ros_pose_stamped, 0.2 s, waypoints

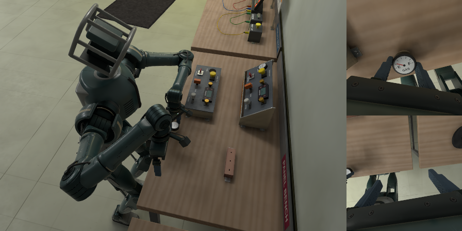R 328 -348 324, 1 0 -100, 0 -100 0, 110. L 317 49 39, 0 0 -100, -58 -82 0, 53. Base. Camera 442 -860 1107, -10 67 -73, 99 15 0
right_pose: {position: {x: 0.3278, y: -0.3481, z: 0.3239}, orientation: {x: 1.000, y: 0.000, z: 0.004, w: 0.001}}
right_gripper: {position: 0.1100}
left_pose: {position: {x: 0.3172, y: 0.0495, z: 0.0391}, orientation: {x: 0.953, y: -0.302, z: 0.001, w: 0.002}}
left_gripper: {position: 0.0529}
base: {forward: 0.0000, left: 0.0000, turn_left: 0.000}

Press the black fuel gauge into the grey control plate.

left_pose: {position: {x: 0.3172, y: 0.0495, z: 0.0571}, orientation: {x: 0.953, y: -0.302, z: 0.001, w: 0.002}}
left_gripper: {position: 0.0429}
base: {forward: 0.0000, left: -0.0001, turn_left: 0.000}
